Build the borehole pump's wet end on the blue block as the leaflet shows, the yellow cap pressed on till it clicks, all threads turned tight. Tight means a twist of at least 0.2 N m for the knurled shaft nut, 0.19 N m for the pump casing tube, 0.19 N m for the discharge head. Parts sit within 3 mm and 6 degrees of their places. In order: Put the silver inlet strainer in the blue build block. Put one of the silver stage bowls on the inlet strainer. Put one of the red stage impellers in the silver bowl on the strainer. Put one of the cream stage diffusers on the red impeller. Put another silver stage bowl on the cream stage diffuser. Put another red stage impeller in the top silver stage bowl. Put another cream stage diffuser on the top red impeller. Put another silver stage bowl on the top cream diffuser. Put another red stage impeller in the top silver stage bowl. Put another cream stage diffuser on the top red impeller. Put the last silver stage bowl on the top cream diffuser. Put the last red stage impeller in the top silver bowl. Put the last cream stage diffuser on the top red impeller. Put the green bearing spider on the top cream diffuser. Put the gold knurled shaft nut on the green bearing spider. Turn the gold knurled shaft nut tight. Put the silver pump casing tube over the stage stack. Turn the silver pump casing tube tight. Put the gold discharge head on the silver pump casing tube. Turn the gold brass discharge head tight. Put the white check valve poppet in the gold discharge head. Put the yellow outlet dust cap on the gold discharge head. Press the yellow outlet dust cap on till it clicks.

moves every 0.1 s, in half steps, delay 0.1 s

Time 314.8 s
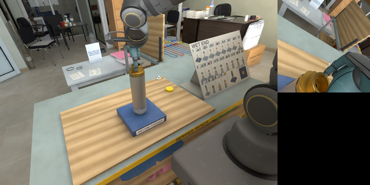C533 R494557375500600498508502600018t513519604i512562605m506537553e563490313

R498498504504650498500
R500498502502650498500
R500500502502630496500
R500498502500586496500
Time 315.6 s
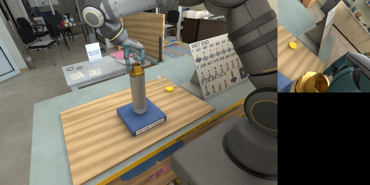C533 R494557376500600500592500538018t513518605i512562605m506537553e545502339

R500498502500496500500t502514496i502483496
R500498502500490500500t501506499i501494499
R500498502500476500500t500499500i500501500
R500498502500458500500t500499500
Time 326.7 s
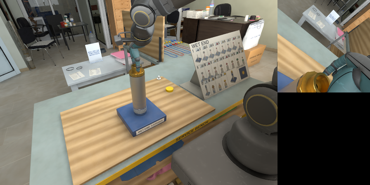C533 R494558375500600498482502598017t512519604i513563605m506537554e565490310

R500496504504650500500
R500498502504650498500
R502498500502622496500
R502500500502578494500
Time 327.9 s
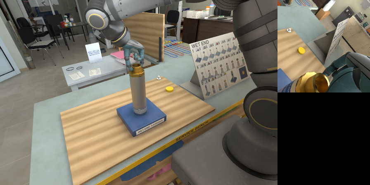C533 R494558376501600500582500558019t514518604i512562605m506538552e548500337

R502498502500430502500t500498500i501501500
R502498502498400502500t500497500i501502500
R502498500500380500500t499493500i500505500m500499502
R502500500500370500500t499494500m500500505
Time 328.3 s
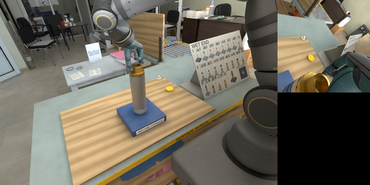C533 R494557376500600500559501581023t514515604i513565605m506538552e555495331

R502502498500368498500t499497500i499502500m500500506
R502502500500368500500m500500505
R500498502502374502500m499500505
R500494506504382504500
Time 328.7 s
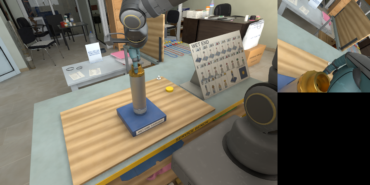C533 R494558375501600498491502600029t513510604i513568605m506537558e564490311

R498492508504386504500m500500503
R500494506502388504500
R500496506502386502500
R500498504502380502500
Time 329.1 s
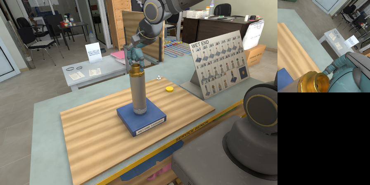C533 R494558375501600499433501574029t513511604i512568605m505537562e568489306

R498498504502374502500
R496498504500368504500
R496498502500366504500
R498498502500366504500
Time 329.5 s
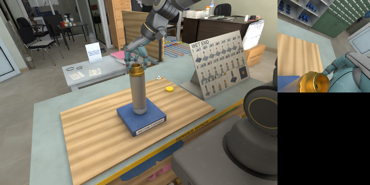C533 R494558375501600500401501516029t513511604i512568605m506537562e566490315

R500500502500366502500
R502500502500366502500
R502500502498378500500
R502500502498416500500
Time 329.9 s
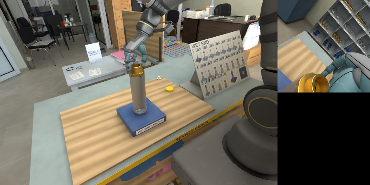C533 R494557375500600501417500444029t513511604i512568605m506537562e559494331

hold
R502500500500484500500
hold
hold
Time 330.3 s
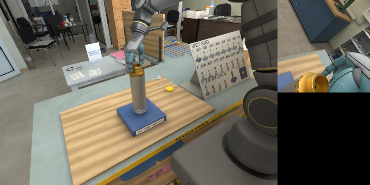C533 R494557376500600500442500418029t513511604i512568605m506537562e555499339

R502500502500502500500t500501500i500499500
R502498500500504500500t500505500i500495500
R502498500500508500500
R500498500500512500500t500505500i500495500
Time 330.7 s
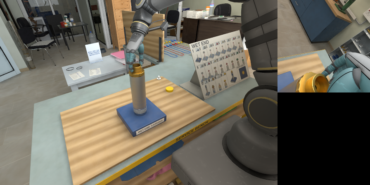C533 R494557376500600500442500419026t513513604i512566606m506537562e555498339

R500500502500524500500t500504500i500494500
R500500502500542500500t500499500i500494500
R500500500500576500500t500504499i501495499
R502500500500610500500t501513498i502488497m500500498
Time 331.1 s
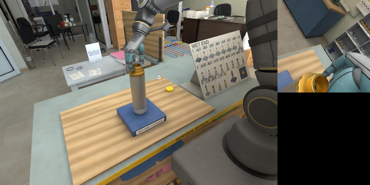C533 R494557376500600500430500428022t513514605i512561606m506537562e556497337

R502498502500634500500t502522495i503481494m500500497
R504498502500644500500t503524494i502480493
R504498502500644502500t504524493i502478493m500500497
R504498500500642502500m500500497
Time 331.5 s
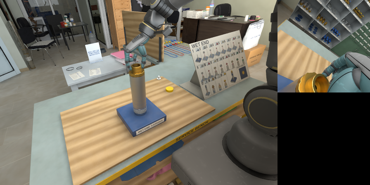C533 R494558376501600500400501492019t511517604i513560605m506537560e563491322

R502498500502632502500t505523494
R502498500502622502500t504522494m500500497
R500498500502614502500e496502452
R500498500502612500500
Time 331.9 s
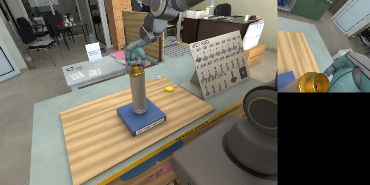C533 R494558376501600499420501561018t513518604i512561605m506537556e568489309

R500500500502612500500t503521494m500500498
R500498500502606500500
R500498502502596500500
R502498502502586500500m500501498
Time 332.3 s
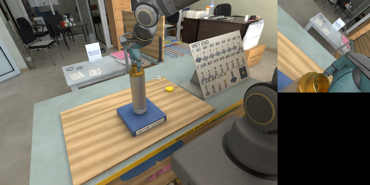C533 R494558375500600499468501595018t510519604i512562605m506537554e565489306

R502498502502580500500
R504496502502570500500
R504496502502554498500t509520495
R502498500500500500500
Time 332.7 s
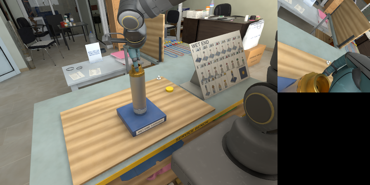C533 R493558376499600500509501600018t507519603i513562605m506538552e563490315

Rt512521495
hold
hold
hold
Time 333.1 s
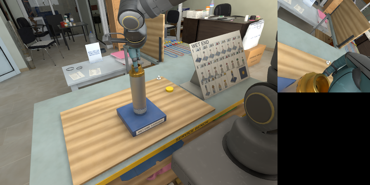C533 R494558376499600500505500600019t509518604i512561605m506538552e563490315

hold
R500500500500508498500
R500500500500516498500t511522494
R500500500500524498500
R502498500500526498500
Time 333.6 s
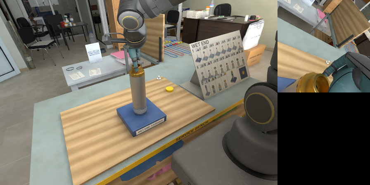C533 R494558376499600500508500600019t509518604i512561605m506538552e563490316

R500500502500496500500
hold
hold
hold
